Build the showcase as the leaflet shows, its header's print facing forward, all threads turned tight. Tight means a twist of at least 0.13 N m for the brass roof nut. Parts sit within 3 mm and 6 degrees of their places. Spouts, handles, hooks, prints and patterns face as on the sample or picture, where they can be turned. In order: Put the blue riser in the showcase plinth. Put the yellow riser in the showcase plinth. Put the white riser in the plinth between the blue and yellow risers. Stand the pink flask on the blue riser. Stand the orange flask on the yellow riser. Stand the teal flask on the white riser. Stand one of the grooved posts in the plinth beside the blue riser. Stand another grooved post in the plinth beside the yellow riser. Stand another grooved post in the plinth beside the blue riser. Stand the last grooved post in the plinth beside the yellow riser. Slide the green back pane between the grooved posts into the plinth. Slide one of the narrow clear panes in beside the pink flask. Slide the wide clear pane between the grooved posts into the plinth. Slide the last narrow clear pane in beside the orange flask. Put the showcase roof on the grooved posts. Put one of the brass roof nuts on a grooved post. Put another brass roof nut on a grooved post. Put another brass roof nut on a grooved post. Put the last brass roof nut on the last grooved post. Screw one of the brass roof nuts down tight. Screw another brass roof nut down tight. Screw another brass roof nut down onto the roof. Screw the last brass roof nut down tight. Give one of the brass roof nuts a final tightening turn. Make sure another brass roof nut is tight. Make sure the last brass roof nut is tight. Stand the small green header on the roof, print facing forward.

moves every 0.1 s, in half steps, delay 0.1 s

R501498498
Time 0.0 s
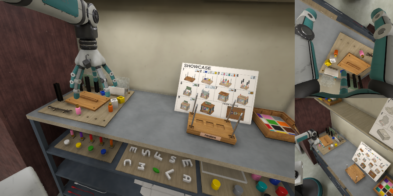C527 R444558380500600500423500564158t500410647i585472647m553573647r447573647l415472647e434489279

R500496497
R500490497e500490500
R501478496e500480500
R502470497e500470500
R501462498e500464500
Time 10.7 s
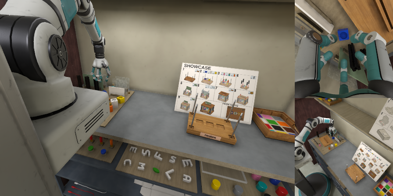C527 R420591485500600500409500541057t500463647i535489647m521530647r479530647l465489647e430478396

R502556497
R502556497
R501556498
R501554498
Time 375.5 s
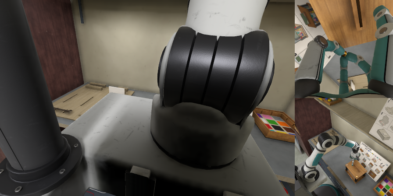C527 R572571417500600500400500501008t500489632i589471645m507510632r493510632l411471645e538444345

B500448501
B499455500
B499463500
B500472500
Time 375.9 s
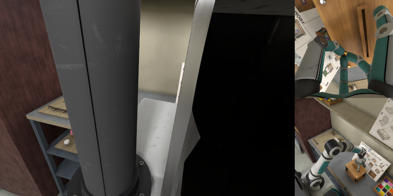C527 R594571411500600500400500501008t500489632i589471645m507510632r493510632l411471645e560444339

B500481500
B500490500
hold
hold
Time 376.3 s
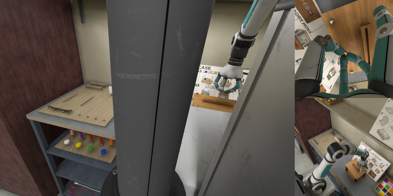C527 R600571409500600500400500501008t500489632i589471645m507510632r493510632l411471645e569444336

hold
hold
hold
R510496497500492500500
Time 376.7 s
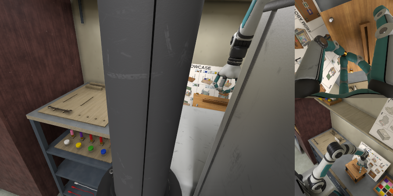C527 R600571409500600500400500501008t500489632i589471645m507510632r493510632l411471645e569444336

R518494496500480500500
R530492492500464500500
R541488488500450500500
R546484484500440500500
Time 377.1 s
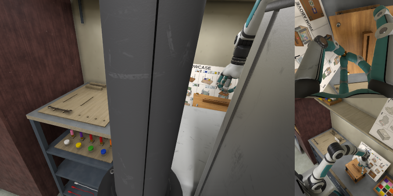C527 R603570409500600500401500486008t500489632i589471645m507510632r493510632l411471645e571444336

R548482485500438500500
R544494487500444500500
R537510490500454500500
R522520494500474500500
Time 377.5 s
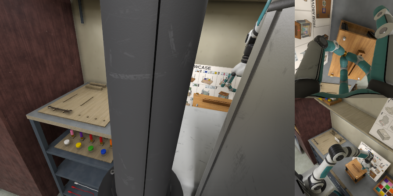C527 R613568406500600500417500445008t500489632i589471645m507510632r493510632l411471645e574444334

R507520497
R500510497
hold
R500498497
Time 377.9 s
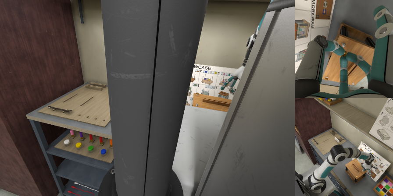C527 R616572406500600500423500436008t500489632i589471645m507510632r493510632l411471645e576446336

hold
R500502497
R498512499
R498522499
R500528500502498501500
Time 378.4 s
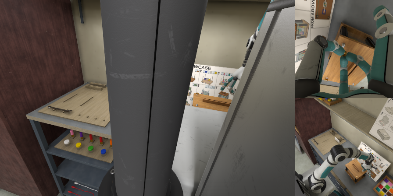C527 R616572406500600500423500436008t500489632i589471645m507510632r493510632l411471645e577446336

R500526500
R500516497500500500500
hold
hold
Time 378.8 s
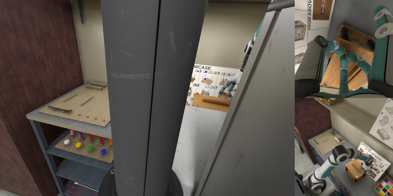C527 R616578406500600500424500435008t500489632i589471645m507510632r493510632l411471645e578449339

hold
hold
R501502498
R500508500
R498510499
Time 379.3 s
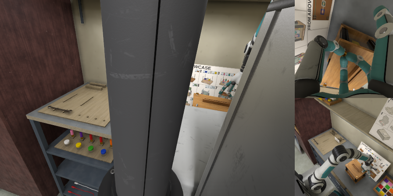C527 R616579406500600500424500435008t500489632i589471645m507510632r493510632l411471645e578449339

R500508497500504500500
R500504497500522500500
R500502497500542500500
R501502498500558500500
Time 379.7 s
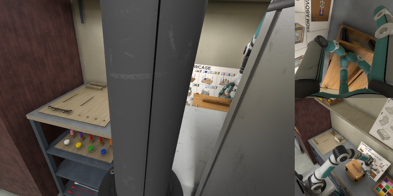C527 R616580406500600500419500441008t500489632i589471645m507510632r493510632l411471645e578449340

R501502498500566500500
R501502498500570500500t500513489m492487488r508489490
R501502498500570500500
R500502497500558500500
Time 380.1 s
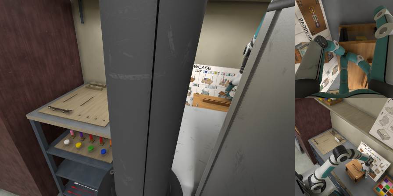C527 R616580406500600500401500483008t500489632i589471645m507510632r493510632l411471645e578450340

R500502497500544500500
R501504498500526500500
hold
hold
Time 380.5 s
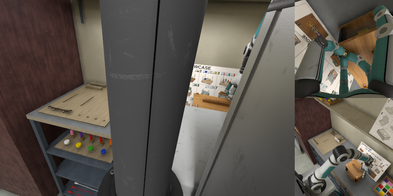C527 R616580406500600500401500516008t500489632i589471645m507510632r493510631l411471645e578450340

Rt500510492m494490492r506492493
Rt500504497m498496497r502497497
Rt500499500m500500501r500501500
Rm500501500
R500502497t500499500m500501500r499501500
R500500497t500499500m500501499r499501500
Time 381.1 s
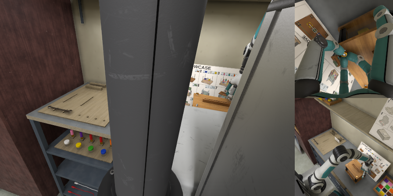C527 R616581406500600500401500517010t500487632i589471645m508511632r493511632l411471645e578450340

Rt500496500i503499499m502502499r498503500l497499499
Rt500495500m502503500r498503500
hold
Ri510497494r499501501l490497494
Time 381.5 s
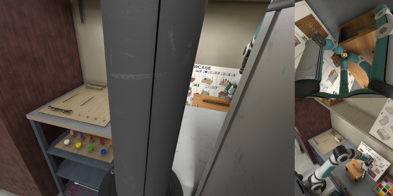C527 R616581406500600500401500517016t500484632i592470644m510513632r491513631l409470644e578450340

Ri513496492l485495491
Rt500500501i515495489l484495490
Ri512497491l488496491
Ri508498493l493498494
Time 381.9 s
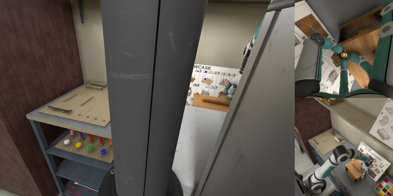C527 R616581406500600500401500517020t500482632i604466637m510515632r490514632l395466636e578450340

Ri505499496l496499496
R500496497t500499500i503499497m501501500r499501500
R500484497
R497468500l498499498
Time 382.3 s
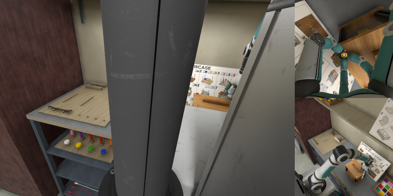C527 R616581406500600500401500517020t500482633i612464630m510515632r490514632l391465633e578450340

R486456512500494500500
R474452523500488500500
R469464519500486500500l496499496
R472478512500488500500
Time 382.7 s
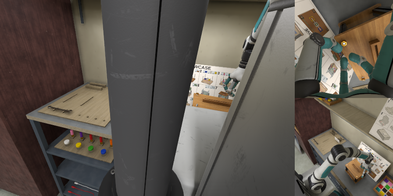C527 R613573409500600500401500513022t500481633i613464629m511516632r489515632l391464633e575447338

R482492504
R496498499
hold
hold
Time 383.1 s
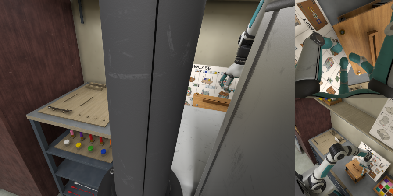C527 R609570411500600500400500507022t500481633i613464629m511516632r489515632l391465633e573446337

B500501500
B500503500
B500508500
B500514500
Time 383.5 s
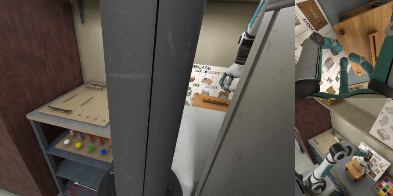C527 R609570411500600500400500507022t500481633i613464629m511516632r489515632l391465633e573446338

B500519500
B500524500
B500530500
B500535500
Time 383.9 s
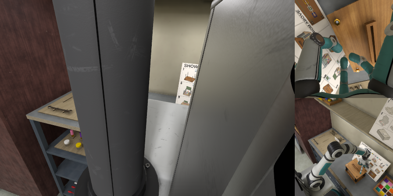C527 R601570413500600500400500507022t500481633i613464629m511516632r489515632l391465633e565446340

B500540500
B500544500
B500549500
B500552500
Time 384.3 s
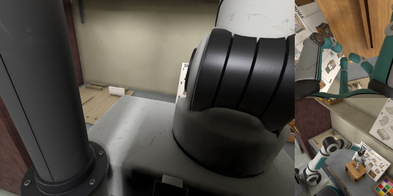C527 R585570417500600500400500507022t500481633i613464629m511516632r489515632l391465633e549446344

B500556500
B500559501
B499562501
B499565500
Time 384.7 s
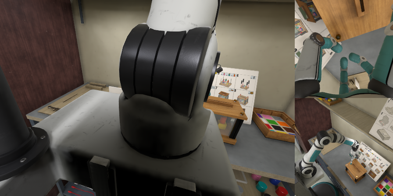C527 R561570423500600500400500507022t500481633i613464629m511516632r489515632l391465633e525446350

B500567500
B500569500
B500570500
B500570500
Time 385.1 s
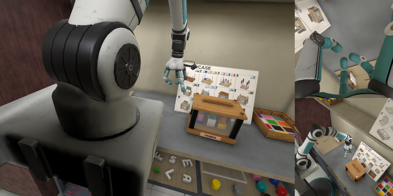C527 R533570430500600500400500507022t500481633i613464629m511516632r489515632l391465633e497446357

B500570500
B500570500
B500570500
B500569501
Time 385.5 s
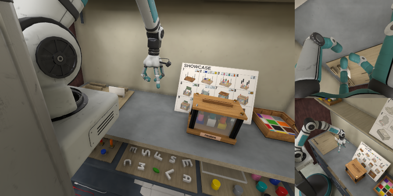C527 R503570438500600500400500507022t500481633i613464629m511516632r489515632l391465633e467446365

B500568501
B500566500
B500563500
B500560500
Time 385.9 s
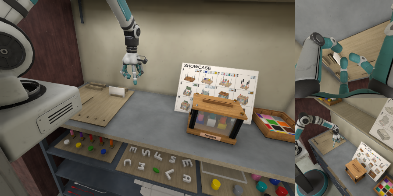C527 R477570445500600500400500507022t500481633i613464629m511516632r489515632l391465633e438446373

B500557500
B500554500
B499550500
B499546500
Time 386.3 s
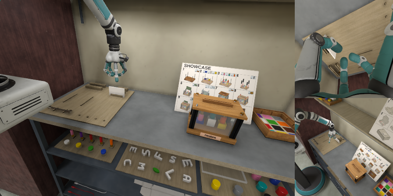C527 R449570452500600500400500507022t500481633i613464629m511516632r489515632l391465633e414446379

B500542500
B500537500
B500531500
B500526500
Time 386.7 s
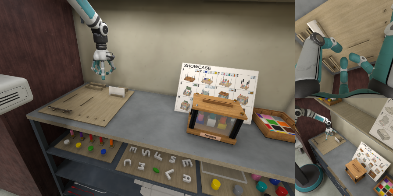C527 R433570456500600500400500507022t500481633i613464629m511516632r489515632l391465633e396446383

B500521500
B500516500
B500510500
B500505500
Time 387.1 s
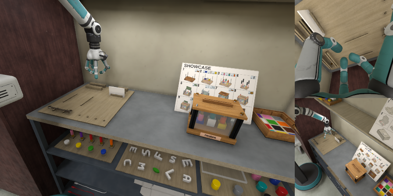C527 R422570459500600500400500507022t500481633i613464629m511516632r489515632l391465633e387446386

hold
hold
hold
hold
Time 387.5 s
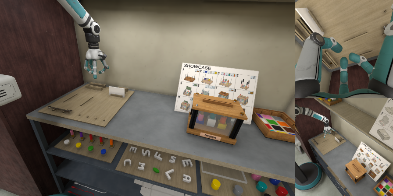C527 R421570459500600500400500507022t500481633i613464629m511516632r489515632l391465633e385446386

R493504507498496499500
R483512517496490499500
R468526534490482500500
R454536551486476500500
